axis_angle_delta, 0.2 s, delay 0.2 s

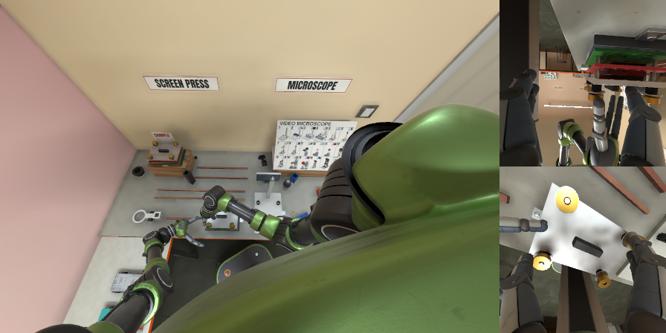R 394 0 111, 1 -17 -99, 7 -98 17, 126, tips 0 -84 141, 12 74 147, -12 74 146. L 369 100 72, -46 -79 -39, 86 -51 3, 126, tips 0 75 146, 12 -74 147, -12 -74 147. Base. Camera 93 -31 1021, 46 -26 -85, -49 -87 0

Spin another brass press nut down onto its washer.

right position: -1.1 -2.6 -0.1; rotation: -0.08 -0.36 -0.93 0.6; thumb: 0.0 0.9 0.5; index: 0.0 0.0 0.0; middle: 0.0 0.0 0.0
left position: 0.0 0.0 -0.2; rotation: 0.70 0.68 0.19 1.3; gripper: 12.6; thumb: 0.0 -0.1 0.1; index: 0.0 0.0 0.0; middle: 0.0 0.0 0.0
